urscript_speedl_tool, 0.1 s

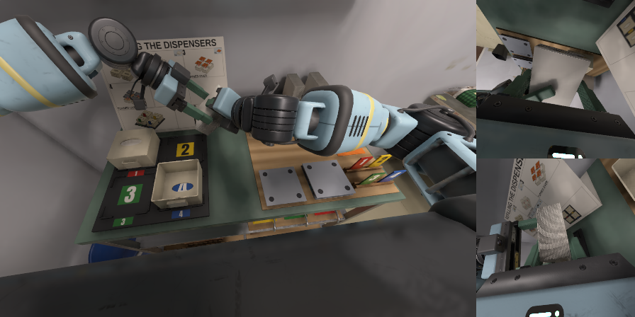R -54 270 353, -54 45 71, 70 70 10, 41. L -85 271 359, 70 71 8, -13 1 99, 88. Base. Head -8 55. Camera 1304, 0 82 57, 100 0 0

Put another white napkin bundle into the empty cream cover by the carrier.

speedl(in_tool([-0.003, 0.002, -0.006, 0.04, -0.02, -0.04]), a=5) # right
rq_move(111) # right
speedl(in_tool([0.000, 0.000, 0.000, 0.00, 0.00, 0.00]), a=5) # left
rq_move(74) # left
set_base([0.000, 0.000, 0.00])
set_head([0.00, 0.00])
